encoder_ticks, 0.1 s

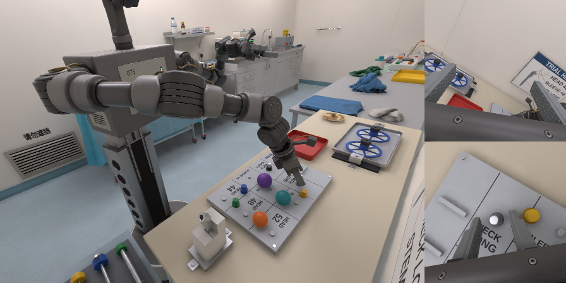R joints 92 -9 -118 55 -45 -1 -47, 694 70 29, 43 23 -88, 47 -88 0, 40. L joints -7 64 59 142 -63 -14 -51, 451 454 376, 98 -20 -7, -16 -92 35, 110. Torso joints 741. Base. Camera 734 -503 489, -48 72 -50, 85 52 -7
3096,1940,701,2673,1535,2032,1509,40,1972,2771,2718,3665,1332,1888,1464,110,741,0,0,2048

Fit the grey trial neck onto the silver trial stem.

3084,1933,695,2655,1544,2033,1502,40,1972,2771,2718,3666,1332,1888,1464,110,741,0,0,2048
